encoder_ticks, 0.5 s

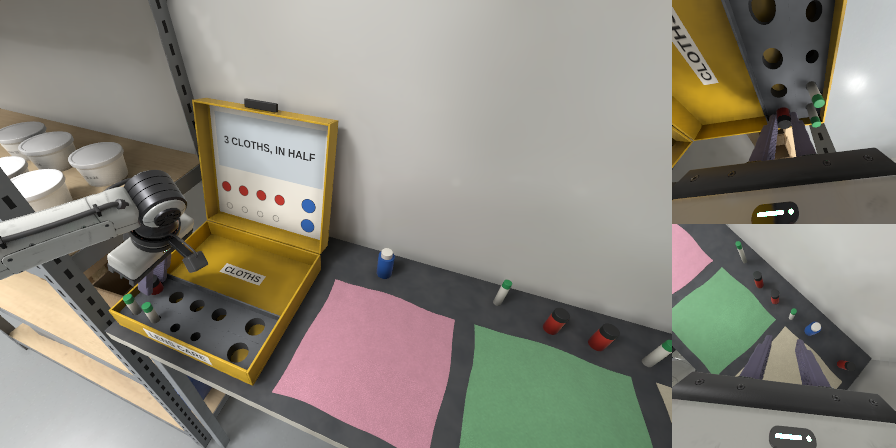R joints 131 119 -115 114 -95 84 -18, 345 -525 155, 40 12 -91, 28 -96 0, 44. L joints 68 47 -79 90 51 -96 113, 532 375 56, 15 43 -89, -94 33 0, 24. Torso joints 374. Base. Head 3 41. Camera 154 4 550, 75 4 -66, 5 -100 0
3534,3399,734,3341,969,3003,1842,44,2826,2581,1147,3078,2624,956,3335,24,374,0,0,2048,2081,2517

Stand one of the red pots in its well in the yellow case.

3534,3399,735,3341,969,3003,1842,44,2824,2580,1146,3076,2622,958,3336,39,373,0,0,2048,2081,2517
